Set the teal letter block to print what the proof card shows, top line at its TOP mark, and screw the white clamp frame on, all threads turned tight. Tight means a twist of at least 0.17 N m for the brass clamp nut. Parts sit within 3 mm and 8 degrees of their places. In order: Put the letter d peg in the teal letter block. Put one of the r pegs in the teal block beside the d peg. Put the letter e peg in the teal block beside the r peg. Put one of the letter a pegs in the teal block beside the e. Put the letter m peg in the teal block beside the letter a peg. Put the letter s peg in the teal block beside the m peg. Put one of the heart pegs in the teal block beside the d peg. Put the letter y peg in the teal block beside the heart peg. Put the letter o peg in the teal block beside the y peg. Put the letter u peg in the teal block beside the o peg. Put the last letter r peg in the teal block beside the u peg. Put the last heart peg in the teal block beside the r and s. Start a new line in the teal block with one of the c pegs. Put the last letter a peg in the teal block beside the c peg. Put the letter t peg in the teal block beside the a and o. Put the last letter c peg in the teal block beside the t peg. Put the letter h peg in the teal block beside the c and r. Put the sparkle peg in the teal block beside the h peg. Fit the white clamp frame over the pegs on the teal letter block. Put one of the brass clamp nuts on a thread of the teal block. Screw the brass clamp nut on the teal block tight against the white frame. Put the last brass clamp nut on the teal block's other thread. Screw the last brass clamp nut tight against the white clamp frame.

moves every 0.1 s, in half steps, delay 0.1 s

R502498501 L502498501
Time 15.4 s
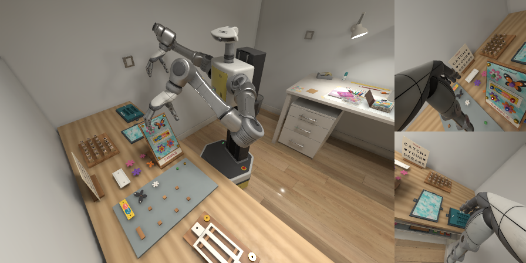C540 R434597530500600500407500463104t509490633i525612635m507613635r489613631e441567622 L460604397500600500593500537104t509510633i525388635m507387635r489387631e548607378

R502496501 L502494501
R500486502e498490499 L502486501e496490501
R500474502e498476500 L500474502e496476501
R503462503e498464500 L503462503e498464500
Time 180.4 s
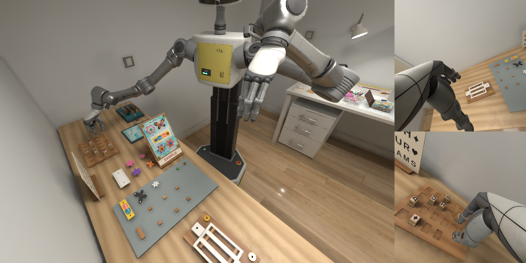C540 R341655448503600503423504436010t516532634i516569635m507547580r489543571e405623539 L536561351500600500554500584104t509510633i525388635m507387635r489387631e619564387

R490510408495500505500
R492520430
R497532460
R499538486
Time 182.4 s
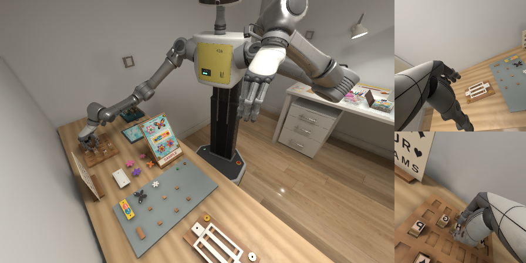C540 R339668428500600501423501436005t516535634i517566636m507547580r489543571e408623517 L536561351500600500554500584104t509510633i525388635m507387635r489387631e619564387

Rt500508498i501491497m500500496r500500497
Rt501511497i502489496
R500496502t501510497m500500497r500500497
R501476504t501512497m500500497r500500497
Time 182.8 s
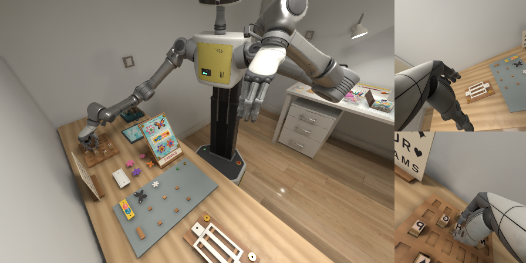C540 R339668428500600501423501436004t516535634i517564635m507548577r489543569e408623517 L536561351500600500554500584104t509510633i525388635m507387635r489387631e619564387

R502452508t501511497m500500497r500500497
R506440525t501511497i501490497m500500497r500500497
R510440551t501511497m500500497r500501497
R517458580500500500500
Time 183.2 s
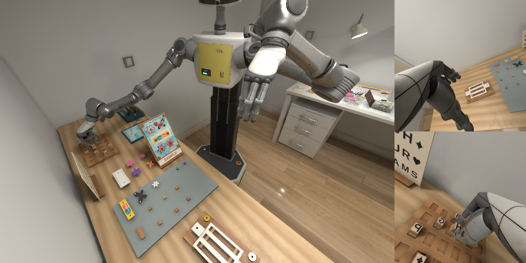C540 R339660431500600501423501436004t516536634i517564635m507548574r489543565e406622520 L536561351500600501554499584104t509510633i525388635m507387635r489387631e619564387

R520476602t501511497m500500497r500501497
R522486612
R522490612t501510497m500500497r500501498e508506605
R522492612
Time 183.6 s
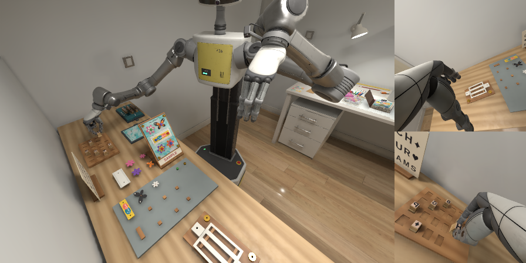C540 R344653450499600500423500437004t516536634i517565635m507548570r489545562e407625541 L536561351500600500554500584104t509510633i525388635m507387635r489387631e619564387

R522494612
R522494612t501510497m500501499r500501499
R522494612
R522494612
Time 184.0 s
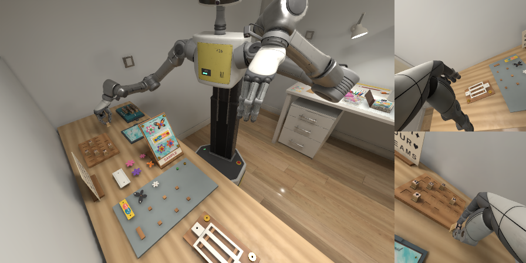C540 R348652474499600500423500437004t516536634i517565635m507548568r489546560e411626564 L536561351500600501554499584104t509510633i525388635m507387635r489387631e619564387

R522496612
R522496612
R522498612
R522500612
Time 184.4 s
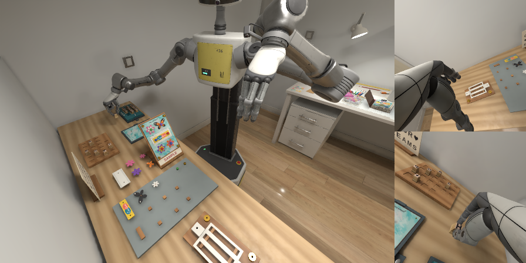C540 R353651498500600500423500436004t516536634i517565635m507549568r489546560e420623585 L536561351500600500554500584104t509510633i525388635m507387635r489387631e619564387

R524502609
R522510600
R518520584
R510534551500500500500
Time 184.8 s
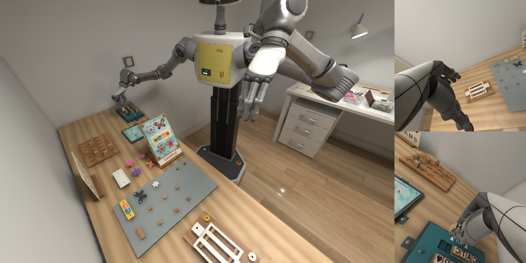C540 R357652521500600500423500436004t516536634i517565635m507549568r489546560e433619603 L536561351500600500554500584104t509510633i525388635m507387635r489387631e619564387

R505546519
R503544503
R500532502
R502516501
